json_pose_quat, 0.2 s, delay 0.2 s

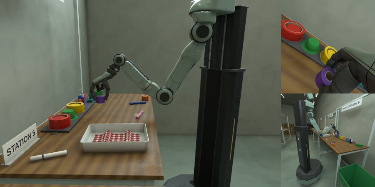R 551 -338 948, 0 1 -100, 81 -58 0, 45, tips 20 23 148, 31 88 150, 8 88 149, -14 51 67. Base. Camera 962 826 1246, -50 -84 -22, -86 51 1
{"arm": {"position": [0.551, -0.338, 0.948], "rotation": [0.003, -0.889, -0.458, -0.001], "gripper": 0.045, "thumb": [0.020, 0.023, 0.148], "index": [0.031, 0.088, 0.150], "middle": [0.008, 0.088, 0.149], "ring": [-0.014, 0.051, 0.067]}, "base": [0.000, 0.000, 0.000]}

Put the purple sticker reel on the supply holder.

{"arm": {"position": [0.573, -0.449, 0.964], "rotation": [-0.002, -0.899, -0.437, -0.001], "gripper": 0.030, "thumb": [0.022, 0.050, 0.142], "index": [0.030, 0.073, 0.147], "middle": [0.008, 0.074, 0.145]}}
